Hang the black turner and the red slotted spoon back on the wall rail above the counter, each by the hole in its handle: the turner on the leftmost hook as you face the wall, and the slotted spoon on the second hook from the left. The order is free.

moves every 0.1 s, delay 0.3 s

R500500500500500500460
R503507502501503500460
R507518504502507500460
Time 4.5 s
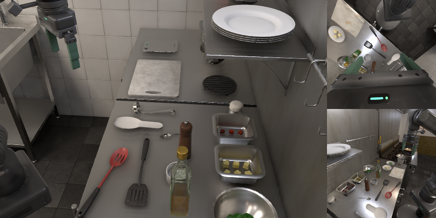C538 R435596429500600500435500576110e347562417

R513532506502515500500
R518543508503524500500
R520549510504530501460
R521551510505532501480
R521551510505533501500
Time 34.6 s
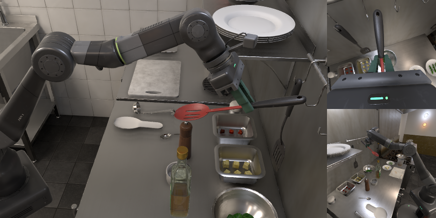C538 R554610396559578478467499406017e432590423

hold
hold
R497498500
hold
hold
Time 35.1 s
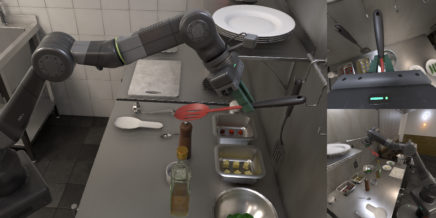C538 R554610396559578478467499406017e432590423

hold
R503500505
R507501509
R509502511
R507500510
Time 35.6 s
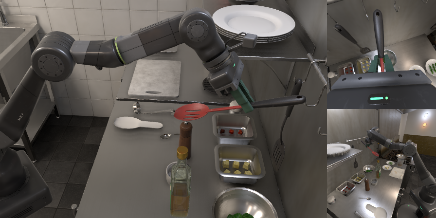C538 R554610395559578478467499406017e431590423

R505500508
R504500506
R502502504
R501502502
R500502501
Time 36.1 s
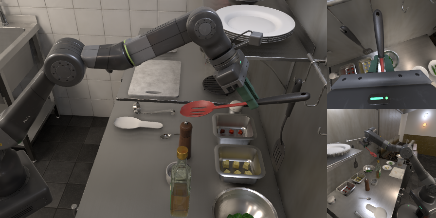C538 R558611400559578478467499406017e437595425

R500503500
R499505500500500501500
R498506500500500502500
R498506500500500502500
R498505500
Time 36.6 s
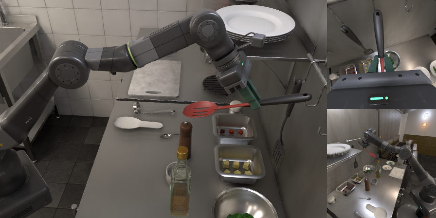C538 R560613401559578478467499406017e439597425

R498502500500500501500
hold
R498499500
hold
R498499500500500499500
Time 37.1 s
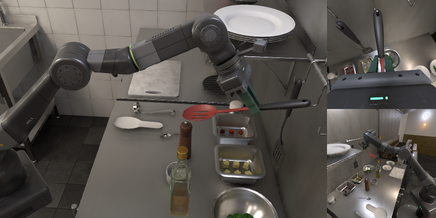C538 R560616401556580478467498406017e440599425

R502504500500500493500
R506510500500500487500
R507513500499500483500
R509514499499499481500
R510514498499498482500
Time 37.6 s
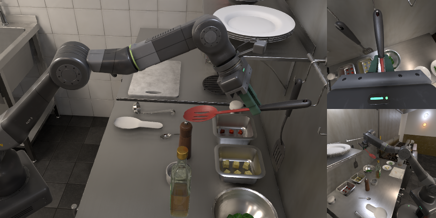C538 R561617401559578478467499406017e438596425

R511514496499496484500
R513515495498495487500
R515514493497494490500
R517513492497494492500
R518511492496495494500
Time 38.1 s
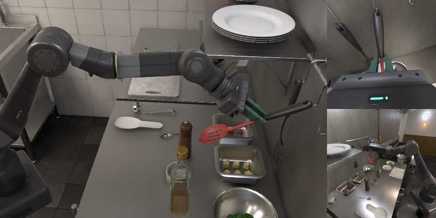C538 R567625400581555480471508405017e429587424

R521509492496496495500
R523508492496497496500
R525507492496498497500
R524504494497498498500
R514502497
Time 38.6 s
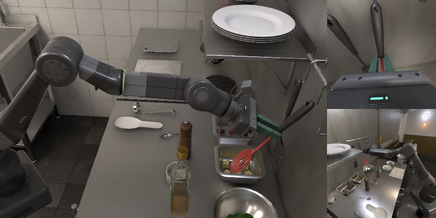C538 R578632396590542485481505402017e435593421

R503500499
hold
hold
R498499500500500500533
hold
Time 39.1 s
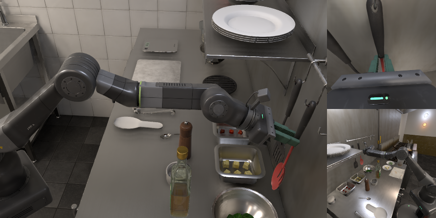C538 R588635393591538486484502401017e444603419

hold
hold
hold
hold
R497498501
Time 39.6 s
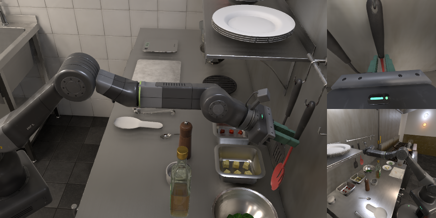C538 R588635393591538486484502401032e444603419

R487496502
R475494504
R462491506
R454491508
R453491508
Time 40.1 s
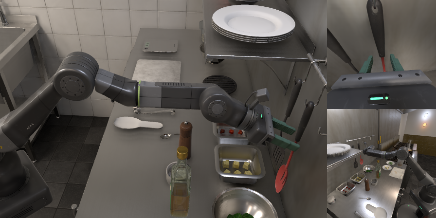C538 R586635394591539486484502401050e442601419

R457492507
R466495506
R475497505
R486498503
hold
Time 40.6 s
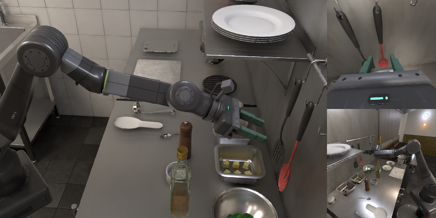C538 R564631397591538486484502401050e424583420

hold
R499500500
hold
hold
hold
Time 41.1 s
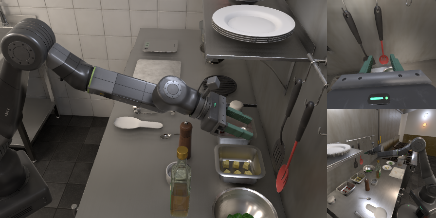C538 R558630398591539486484502401050e418580419

hold
hold
hold
hold
hold
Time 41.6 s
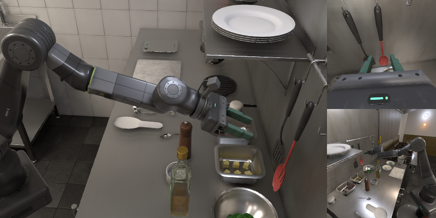C538 R558630398591539486484502401050e419580419

hold
hold
hold
hold
hold
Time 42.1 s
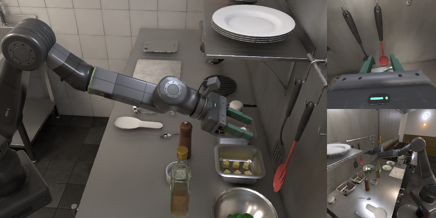C538 R558630398591539486484502401050e419580419

hold
hold
hold
hold
hold
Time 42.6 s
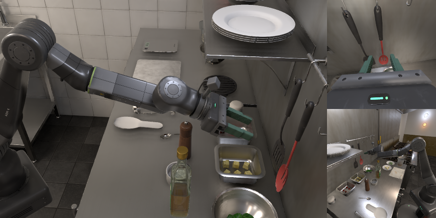C538 R558630398591539486484502401050e419580419

hold
hold
hold
hold
hold
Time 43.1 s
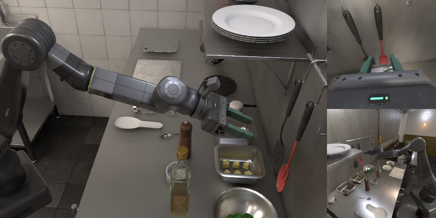C538 R558630398591539486484502401050e419580419

hold
hold
hold
hold
hold
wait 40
done
